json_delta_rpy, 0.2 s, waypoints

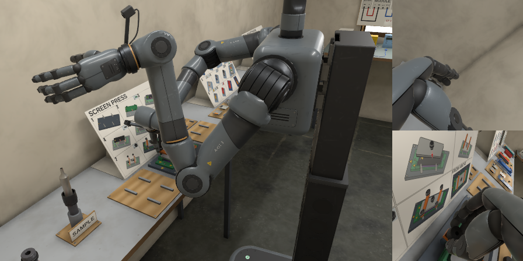R 535 -42 864, 0 0 -100, 2 -100 0, 18, tips 17 29 124, 25 64 125, 6 63 124, -14 43 56. L 484 431 1347, 98 6 -17, 9 -98 16, 96, tips 17 13 122, 29 -106 123, 6 -107 125, -18 -107 121. Base. Camera -34 920 1545, 34 -81 -48, -93 -37 -3

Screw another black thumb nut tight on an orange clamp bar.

{"right": {"position": {"x": -0.6, "y": -0.5, "z": -0.2}, "rotation": {"roll": 0.0, "pitch": 0.0, "yaw": -8.0}, "grip": 0.03, "thumb": {"thumb_x": 3.0, "thumb_y": 18.0, "thumb_z": -5.0}, "index": {"index_x": -1.0, "index_y": -8.0, "index_z": -2.2}, "middle": {"middle_x": 0.0, "middle_y": -5.3, "middle_z": -2.3}, "ring": {"ring_x": 0.1, "ring_y": 0.0, "ring_z": -0.1}}, "left": {"position": {"x": 0.2, "y": -0.5, "z": 0.2}}}
